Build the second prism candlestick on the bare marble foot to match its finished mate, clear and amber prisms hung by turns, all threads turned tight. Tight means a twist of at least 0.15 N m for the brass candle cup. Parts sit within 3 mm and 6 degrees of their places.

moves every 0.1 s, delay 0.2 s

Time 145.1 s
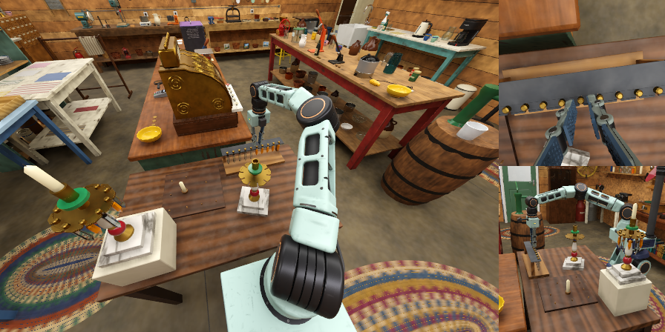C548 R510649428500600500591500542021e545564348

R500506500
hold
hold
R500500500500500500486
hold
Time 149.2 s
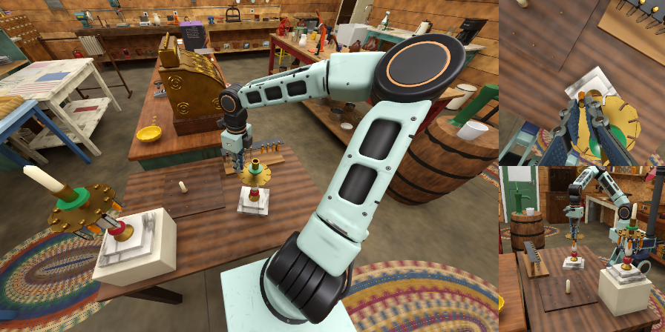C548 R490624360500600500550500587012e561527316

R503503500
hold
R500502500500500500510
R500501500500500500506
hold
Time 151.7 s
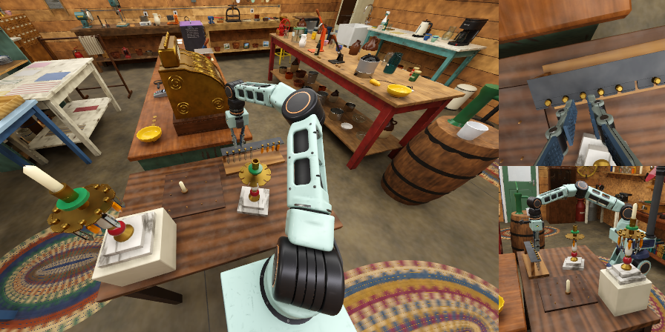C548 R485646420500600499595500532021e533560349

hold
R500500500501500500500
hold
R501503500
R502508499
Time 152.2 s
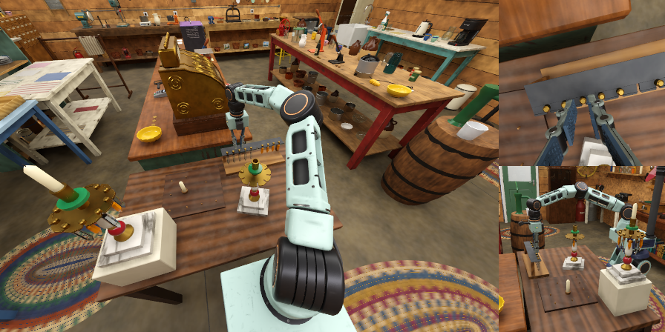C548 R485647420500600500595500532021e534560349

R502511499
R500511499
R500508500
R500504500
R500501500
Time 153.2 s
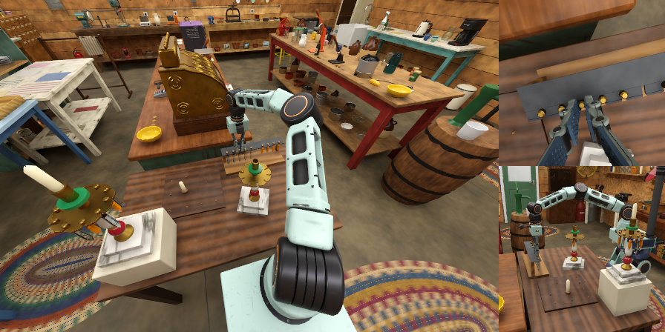C548 R486652420500600500595500532011e534562350

R500497500500500500495
R501496499
R502497494
R503499490
R504499488
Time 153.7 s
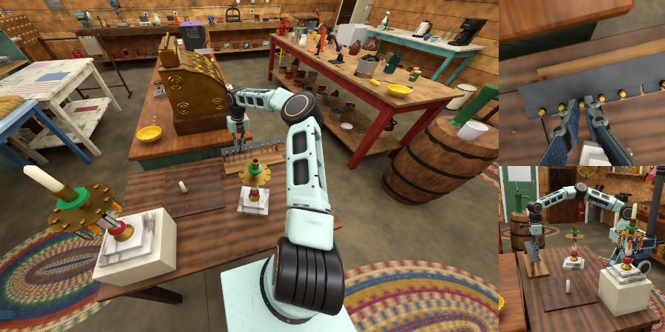C548 R486651418500600500595500532011e535560349

R505498486500499500500
R504492483500496500500e515488492
R504483479500493500500
R504476472499489500500
R504472465499485500500
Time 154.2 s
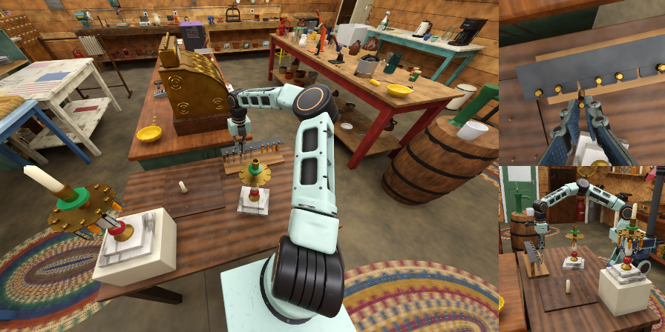C548 R489646408500600501592499539011e542553344

R503472463499483500500
R502473463499482500500e518478479
R501474462499482500500e517480479
R502476462499482500500e515480478
R503479460498483500500e514481477
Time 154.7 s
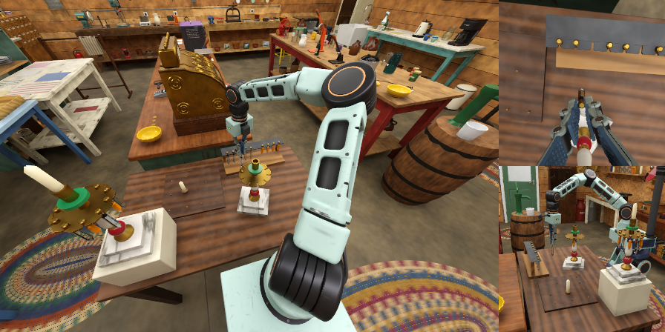C548 R490631388500600502574499567011e552538332

R503483461498485500500e513483477
R503489469499489500500e510488482
R503495479499494499500e507494489
R501499490499497500500
hold
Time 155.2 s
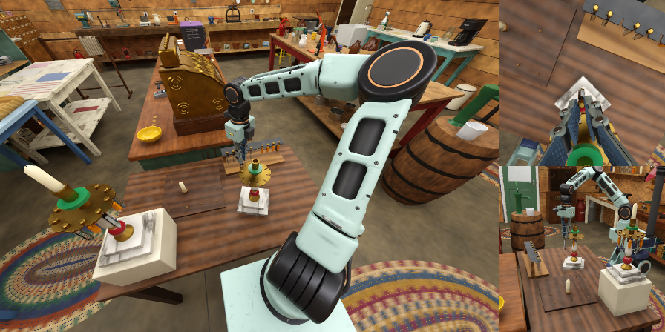C548 R491624371500600501559499581011e559529321

R500500500499500500500
hold
hold
R502500497
R504500494
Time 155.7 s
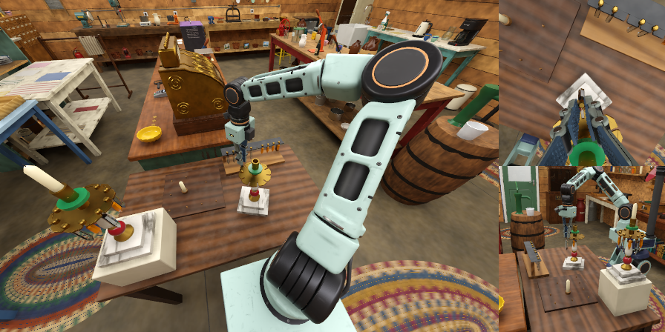C548 R491624371500600500559500581011e559530321

R507499493
R508500493
R507500494
R505500494
R504501496
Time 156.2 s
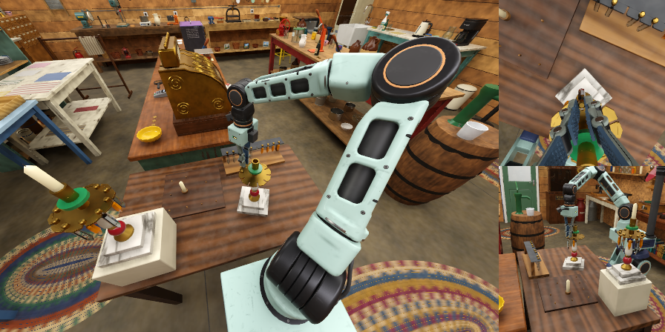C548 R495624368500600500559500581011e561528317

R502503498
R501503499
R500502500500500500510
R500501500500500500506
hold
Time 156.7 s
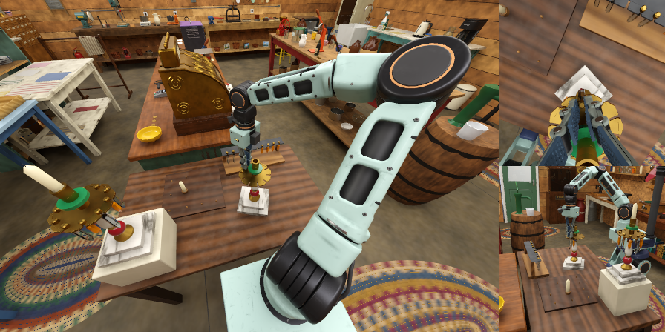C548 R496625367500600500559500581011e562527316

hold
R500499500
R500492500
R501486502
R504485511500502500500
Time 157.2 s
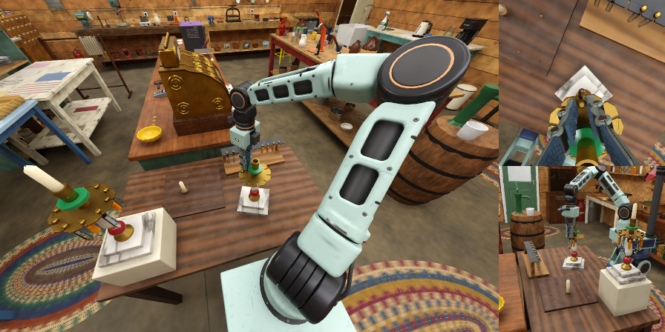C548 R496623367500600500559500581017e562527316

R507487522500503500500e501505506
R512495534500504500500e500511514
R515503543500506500504e498516520
R515509547500507500500e496519523
R515513546500507500500e495521524
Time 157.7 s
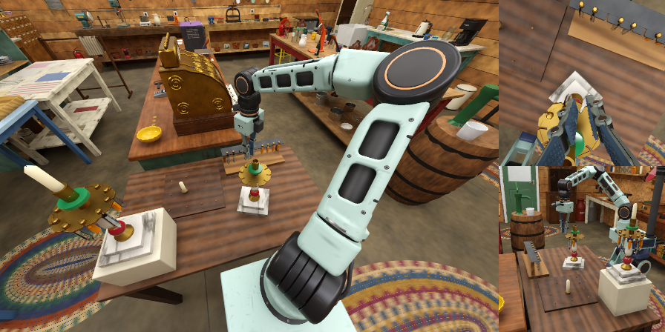C548 R502620383500600500565500576021e562531321

R516515545501507500500e494522524
R516517545501507499500e493523523
R515518545501508499500e491525523
R515520544501508500500e489527523
R515523543501507500500e488529522
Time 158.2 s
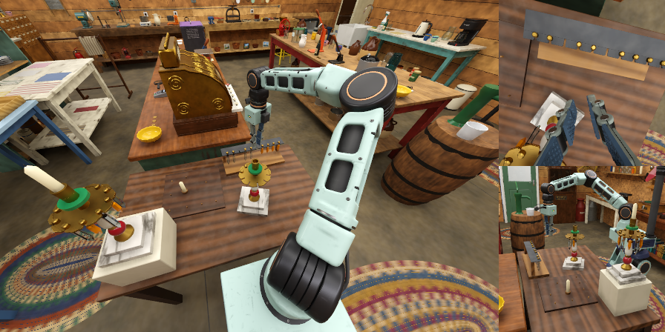C548 R510628406500600499574501567021e558545335

R515525542502507499500e485530523
R512526538502506499500e484530520
R510527533501505500500
R507524522501504500500
R504517511
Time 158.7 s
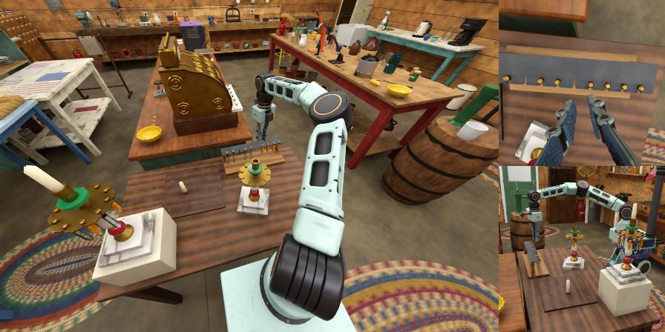C548 R517641427500600498582501558021e549562347

R501508504
hold
hold
hold
R501506500
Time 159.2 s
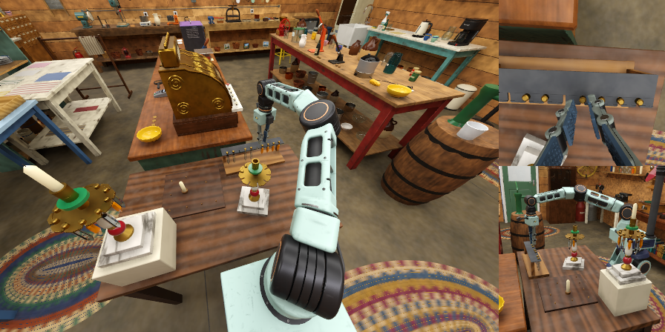C548 R518646430500600500583500556021e547566348

R501511500501501500500
R501512500
R501509500
R500506500
R500503500
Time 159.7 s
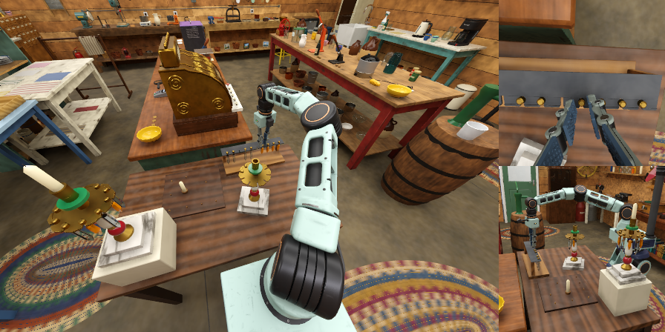C548 R519651430500600500583500556021e549567349

hold
R500500500500500500486
hold
hold
hold
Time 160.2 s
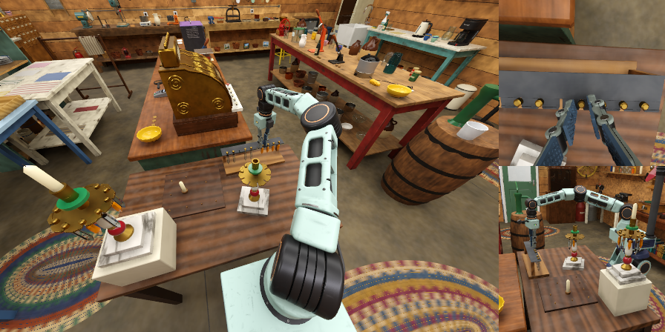C548 R518651430500600500583500556015e549567349

hold
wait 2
R500498500
R501496499
R502496494
R503499489
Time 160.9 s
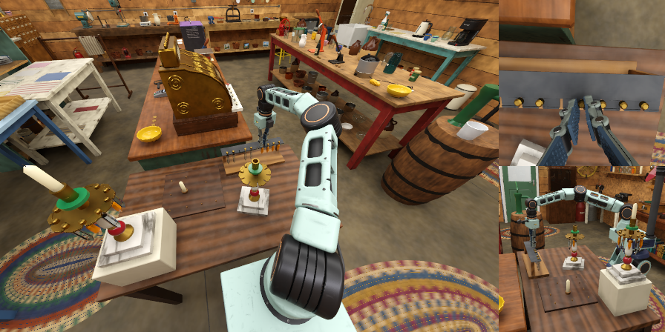C548 R519651430500600501583500556011e549566348

R504499487
R504497486e515492492
R502491481500502500500
R500483476500505500500
R495476468499508500500
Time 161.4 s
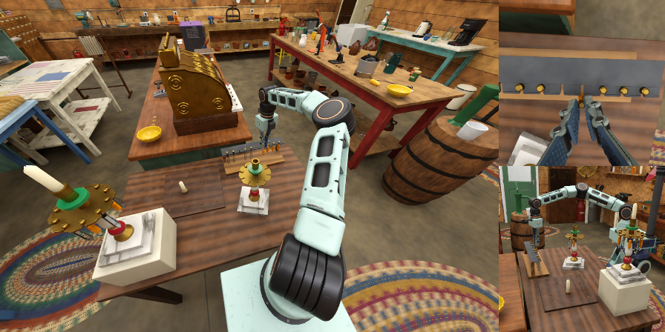C548 R520649422500600501584499555011e556560343

R490472461499510500500
R485471457499511500500e508465475
R482472456498512501500
R480475456498513501500
R479476456499513501500
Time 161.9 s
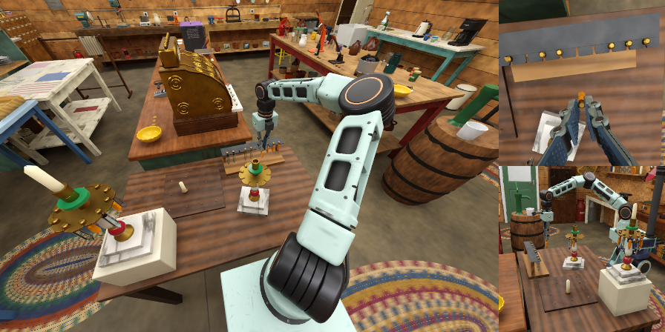C548 R513633399500600501594499535011e561541330

R478479457499512500500e494471475
R479484460498510500500e493477478
R484491470498507501500e494484484
R489495480499504501500e497490490
R495498490
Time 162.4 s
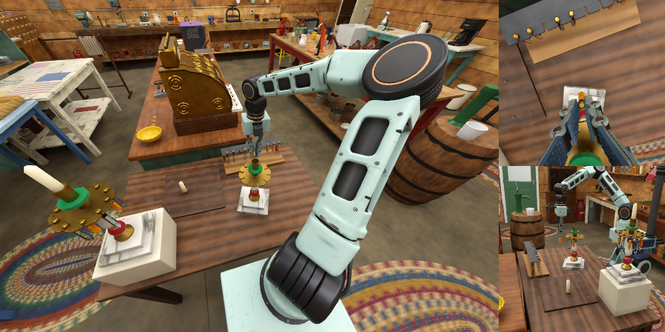C548 R504625379500600501598499518011e558525317

hold
hold
hold
R499500497
R499500493
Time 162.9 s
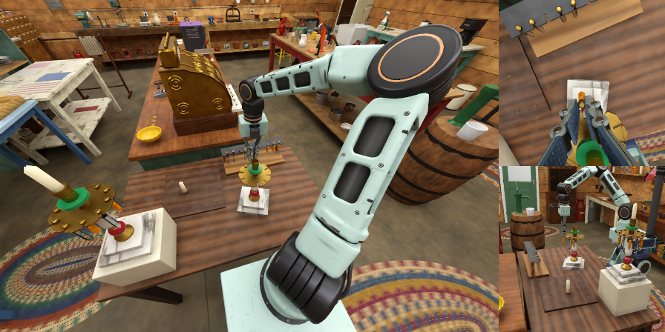C548 R502625377500600500599500517011e558525315

R500500491
R502500490
R502500491
R502500492
R501501494
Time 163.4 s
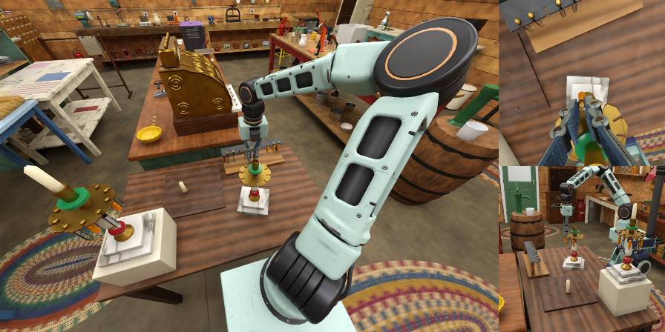C548 R503625372500600501599500517011e558522312

R500502497
R500503499
R500502500500500500510
R500501500500500500506
hold
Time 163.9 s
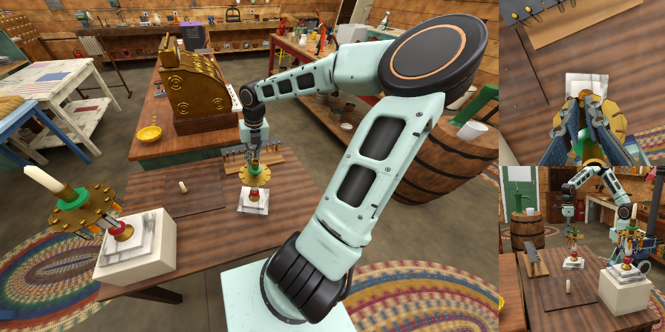C548 R503626370500600501599500517013e558522311

hold
R500499500
R500492500
R500486502
R498485510e499502503
R496488521e498508514
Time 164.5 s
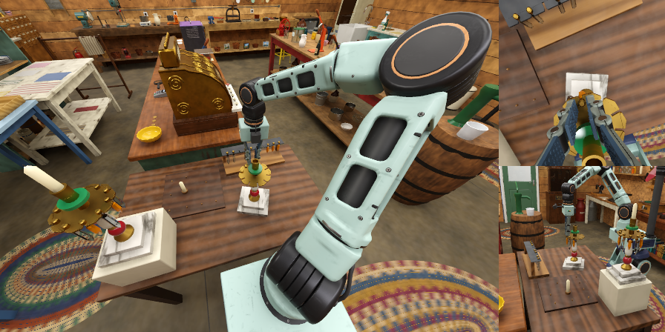C548 R503622371500600501599500517018e558521310

R494497534500499500500e494516526
R492506543500498500504e490523535
R491513546e488528538
R492517546500499499500e486529537
R492520544501499499500e484530534
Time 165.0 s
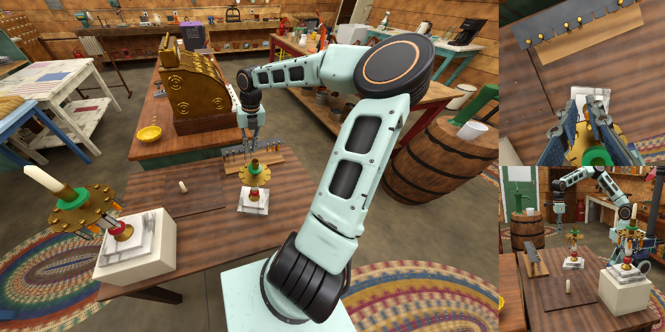C548 R499622390500600500598500519022e554531325

R491523544501498500500
R492526543
R493528542501499500500
R493529536502499500500
R495530530502499500500
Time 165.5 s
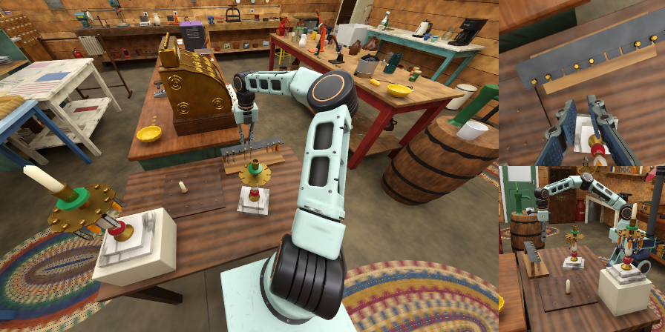C548 R495637415500600498598500521022e543549343

R497524519
R498517510e497515507
R500508504
R500503501501499500500
hold
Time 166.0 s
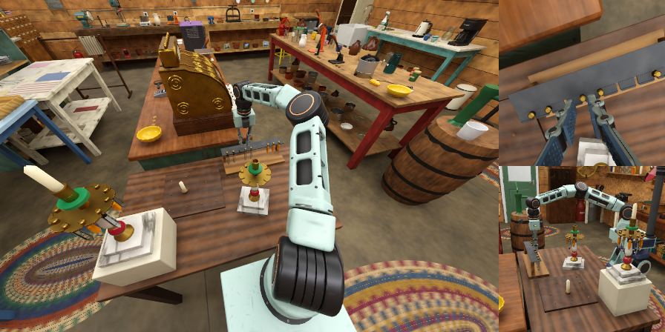C548 R493646423500600500597500522022e537561349

hold
hold
R501505500
R502511500500501501500
R502512500
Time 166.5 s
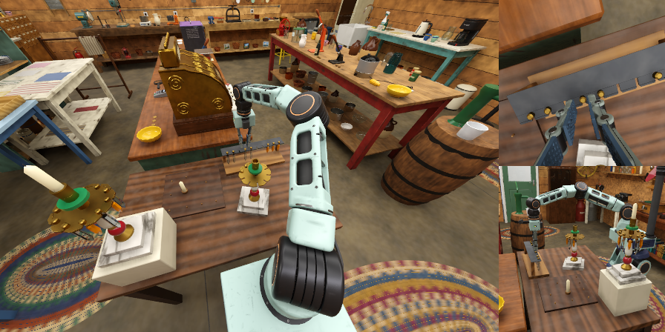C548 R494647423501600500597499523022e538561349

R501510500
R500506500
R500503500
hold
R500500500500500500486
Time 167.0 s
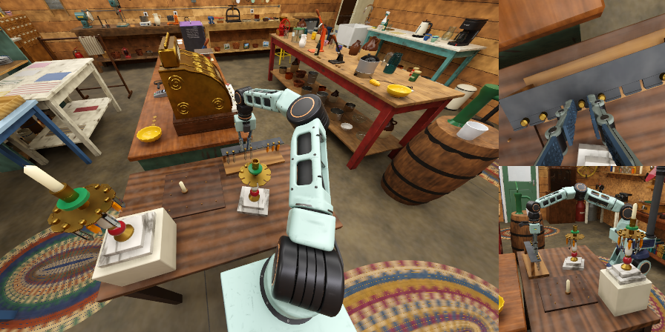C548 R494652423500600500597500522021e538562349

hold
hold
hold
hold
hold
hold
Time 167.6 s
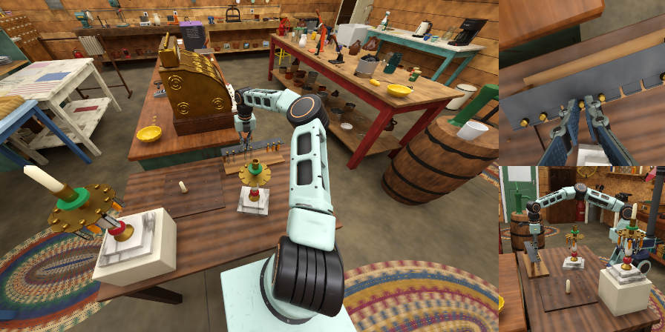C548 R494652423500600500597500522012e538562349

R500498500
R501496499
R502496494
R503498490
R504500488
R504499486
R506493484500502500500
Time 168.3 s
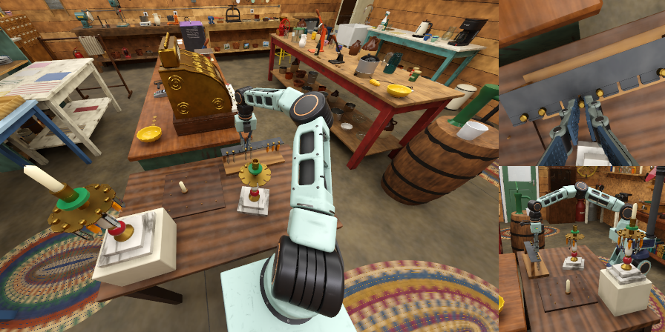C548 R495650419500600500597500522012e542559347

R508485480500504500500
R512477474499507500500e519474481
R516472468499510500500e522469475
R518470464499512500500e521466470
R519471463499513500500e518466467
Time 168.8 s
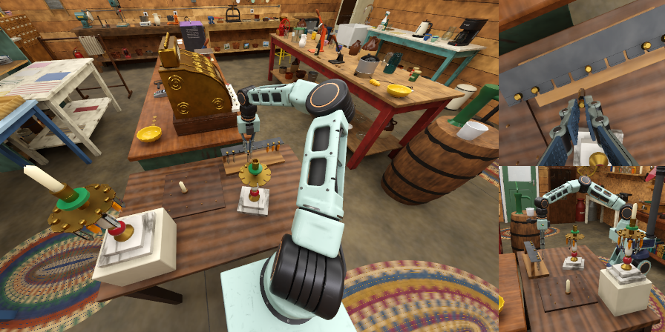C548 R500643408500600501599500514012e551545338

R520473462498514500500e515466464
R519475461498513500500e512468463
R517478460499511500500e510470462
R515483463499510500500e506474464
R510490471498507500500e503482473
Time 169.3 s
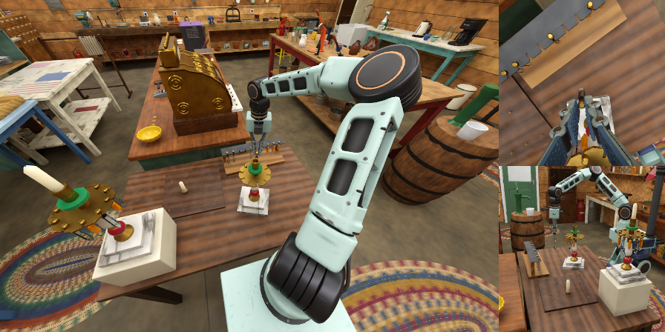C548 R511627385500600501599500488012e559526317

R505495481498504500500e501490483
R502498491499502500500e500496492
Re501499498
hold
hold
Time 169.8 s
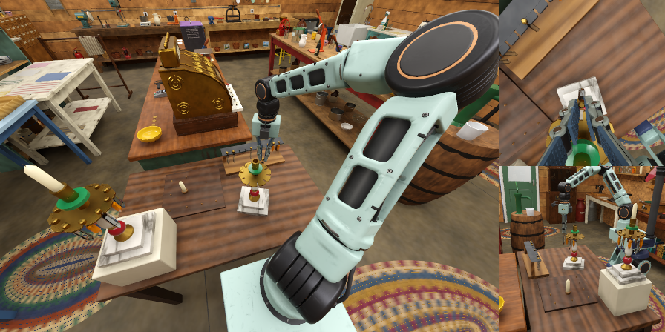C548 R514624375500600500598500480012e560520308

R497501496
R494501492
R494500491
R495500490
R496500491
